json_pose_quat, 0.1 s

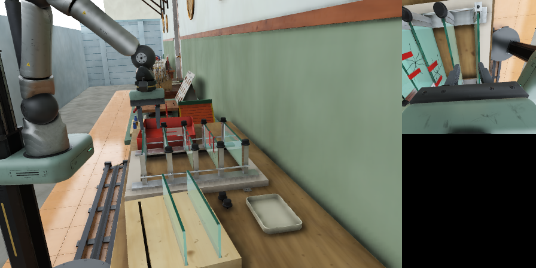R 431 -52 987, 1 -1 -100, -98 -18 0, 44. Base. Camera 623 -1026 1253, -2 95 -30, 100 1 -4
{"arm": {"position": [0.431, -0.052, 0.987], "rotation": [0.000, 0.768, -0.640, 0.004], "gripper": 0.044}, "base": [0.000, 0.000, 0.000]}

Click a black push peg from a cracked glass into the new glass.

{"arm": {"position": [0.477, -0.079, 0.987], "rotation": [0.001, 0.768, -0.640, 0.003]}}
